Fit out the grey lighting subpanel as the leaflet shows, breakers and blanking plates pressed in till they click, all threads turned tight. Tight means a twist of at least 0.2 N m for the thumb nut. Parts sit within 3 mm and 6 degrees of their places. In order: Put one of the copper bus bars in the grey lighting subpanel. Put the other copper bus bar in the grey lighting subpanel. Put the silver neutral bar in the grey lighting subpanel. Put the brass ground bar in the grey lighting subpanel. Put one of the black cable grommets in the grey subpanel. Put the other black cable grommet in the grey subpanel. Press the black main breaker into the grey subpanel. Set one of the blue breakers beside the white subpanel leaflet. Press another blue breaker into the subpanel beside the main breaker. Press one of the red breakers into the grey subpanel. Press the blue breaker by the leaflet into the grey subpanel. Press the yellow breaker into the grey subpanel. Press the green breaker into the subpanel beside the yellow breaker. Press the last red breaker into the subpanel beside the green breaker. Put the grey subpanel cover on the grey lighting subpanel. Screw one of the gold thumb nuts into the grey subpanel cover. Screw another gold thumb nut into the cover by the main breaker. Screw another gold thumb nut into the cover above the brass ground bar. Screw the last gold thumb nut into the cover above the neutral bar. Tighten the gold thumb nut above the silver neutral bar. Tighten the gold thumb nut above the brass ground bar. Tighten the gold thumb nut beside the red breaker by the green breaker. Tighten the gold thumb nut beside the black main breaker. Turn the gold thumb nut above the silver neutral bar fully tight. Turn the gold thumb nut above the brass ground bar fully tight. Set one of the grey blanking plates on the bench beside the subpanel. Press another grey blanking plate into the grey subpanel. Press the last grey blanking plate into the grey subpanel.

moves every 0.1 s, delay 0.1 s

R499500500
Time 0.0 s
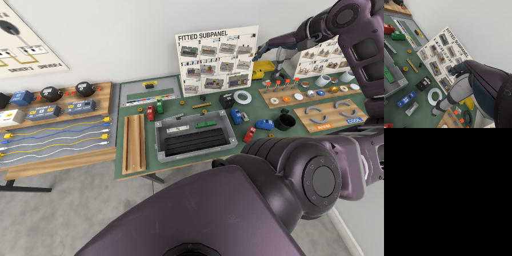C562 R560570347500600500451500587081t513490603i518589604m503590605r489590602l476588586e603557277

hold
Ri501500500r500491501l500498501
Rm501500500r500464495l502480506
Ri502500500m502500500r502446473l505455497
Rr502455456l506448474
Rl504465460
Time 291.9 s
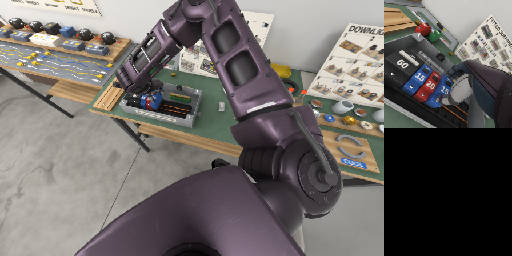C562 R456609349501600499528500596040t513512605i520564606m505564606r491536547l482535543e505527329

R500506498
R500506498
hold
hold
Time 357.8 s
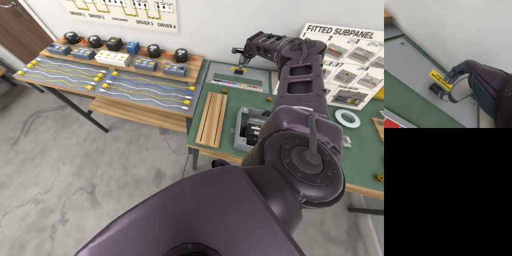C562 R566618411500600500526500597026t513520605i518559605m503559605r490560603l477561592e566552325

hold
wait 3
R500498498
hold
hold
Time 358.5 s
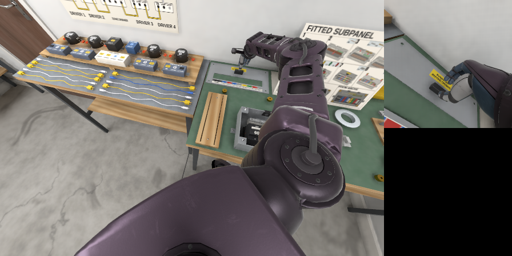C562 R566618411500600500526500597026t513520605i518559605m503559605r490560603l477561592e567552325

R500499498
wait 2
R499509498
R499518498
R499521499
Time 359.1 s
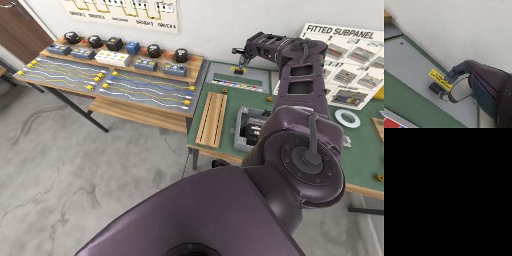C562 R566620411500600500526500597026t513520605i518559605m503559605r490560603l477561592e566554325

R499516499
R500508498
hold
hold
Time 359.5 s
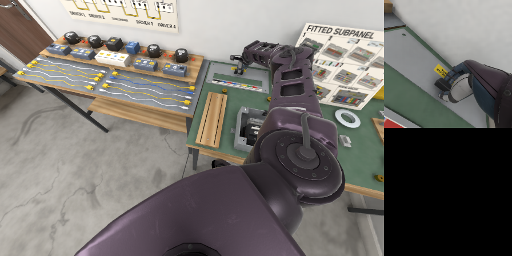C562 R566626411500600500526500597026t513520605i518559605m503559605r490560603l477561592e564557325

R499499499
R499499499
hold
Rt500506500i500496500m500495500r500494500l500495500
hold
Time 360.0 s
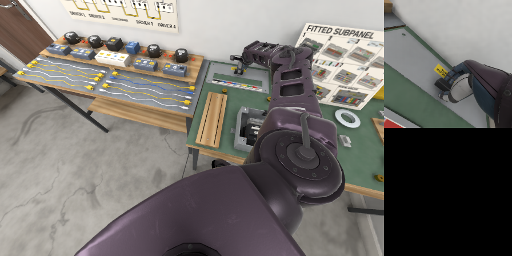C562 R566626411500600500526500597026t513520605i518559605m503559605r490559603l477561592e564557326

Ri500495500r500494500l500495500
Rt500505500i500495500m500495500r500494500l500495500
Rt500505500i500495500m500495500r500494500l500495500
Rt500500499i500495500m500495500r500494500l500495500
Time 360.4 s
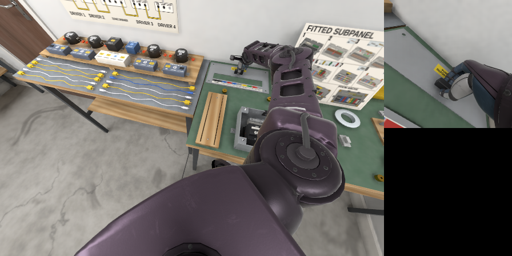C562 R566626411500600500526500597014t513526605i518553605m503552605r490552603l476554592e564557326

Rt500499499i500495500m500495500l500495500
Rm500500499r500499499l500495500
Rt502520494i499493497m500497498r500496498
Rt504536483i499486493m501493496r500495498
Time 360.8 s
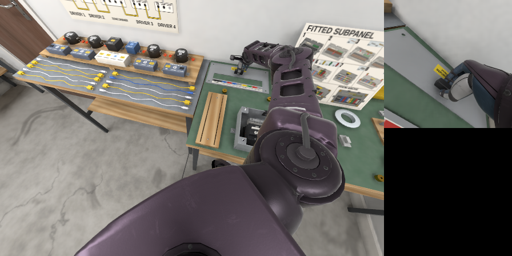C562 R566626411500600500526500597012t513524604i518549606m503549605r489549603l476548592e564557325

Rt507545472i499479488m501489494r501494497
Rt507542473m501488495r501493497
Rm500488494r501492497
Ri499478488
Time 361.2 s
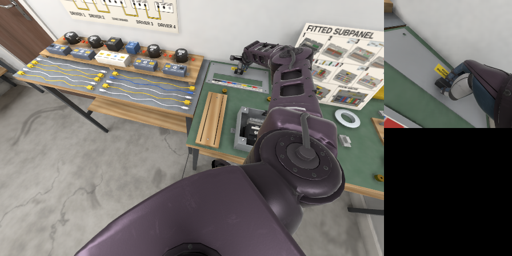C562 R566626411500600500526500597008t513529604i517549605m504550605r489549603l476547592e564557326

Rt506540474r501492497
hold
R500498499498498500500
R500496499495494499500
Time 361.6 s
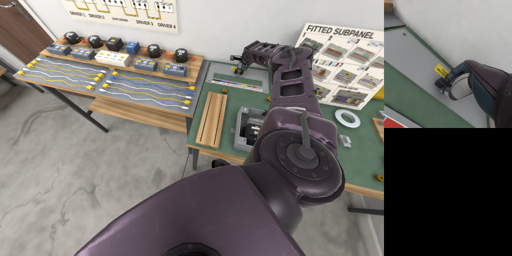C562 R566626411500600500525500597008t513529604i518549605m502549605r489549603l476547592e563557326

R500489498495493499500
R500478498497496500500
R499463498
R499448497
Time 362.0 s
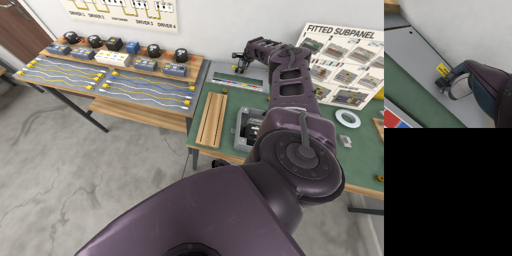C562 R567621411501600494518506598008t515529604i519549605m502548604r490547602l476547592e564555325

R497437496e516469494
R495434495500499500500e512469493
R483443489500497500500
R466460480500494500500
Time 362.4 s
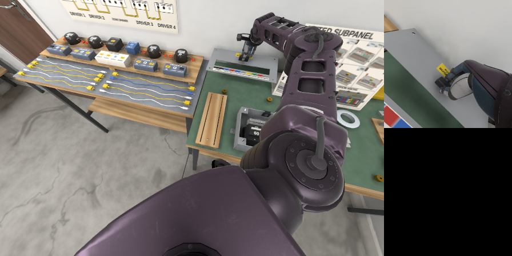C562 R565599410501600495518505598008t515529604i518549605m502548604r490546602l476547592e570543322

R451477472500491500500
R444490469499489500500
R441498467499489500500t503541473i498477488m502491496r501496499
R441501468499489501500e499497501
